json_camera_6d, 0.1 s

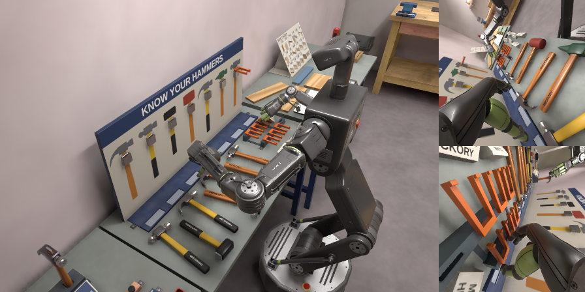R 262 -168 1992, -54 38 75, -53 54 -65, 54, tips 15 12 124, 24 82 126, 6 81 125, -10 40 66, -21 39 60. L -47 94 1460, -24 59 77, -67 47 -57, 96, tips 15 12 123, 21 -106 124, 4 -106 125, -13 -107 122, -28 -104 102. Base. Camera 1186, -2 -78 -62
{"right": {"position": [0.262, -0.168, 1.992], "rotation": [0.650, 0.754, 0.091, -0.533, 0.538, -0.653], "gripper": 0.054, "thumb": [0.015, 0.012, 0.124], "index": [0.024, 0.082, 0.126], "middle": [0.006, 0.081, 0.125], "ring": [-0.010, 0.040, 0.066], "little": [-0.021, 0.039, 0.060]}, "left": {"position": [-0.047, 0.094, 1.460], "rotation": [0.703, 0.653, -0.281, -0.669, 0.473, -0.574], "gripper": 0.096, "thumb": [0.015, 0.012, 0.123], "index": [0.021, -0.106, 0.124], "middle": [0.004, -0.106, 0.125], "ring": [-0.013, -0.107, 0.122], "little": [-0.028, -0.104, 0.102]}, "base": [0.000, 0.000, 0.000]}

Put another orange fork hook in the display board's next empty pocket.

{"right": {"position": [0.263, -0.157, 2.001], "rotation": [0.650, 0.754, 0.100, -0.526, 0.541, -0.657], "gripper": 0.054, "thumb": [0.015, 0.012, 0.124], "index": [0.024, 0.082, 0.126], "middle": [0.006, 0.081, 0.125], "ring": [-0.010, 0.040, 0.066], "little": [-0.021, 0.039, 0.059]}, "left": {"position": [-0.047, 0.094, 1.460], "rotation": [0.703, 0.653, -0.281, -0.669, 0.472, -0.574], "gripper": 0.096, "thumb": [0.015, 0.012, 0.123], "index": [0.021, -0.106, 0.124], "middle": [0.004, -0.106, 0.125], "ring": [-0.013, -0.107, 0.122], "little": [-0.028, -0.104, 0.102]}, "base": [0.000, 0.000, 0.000]}
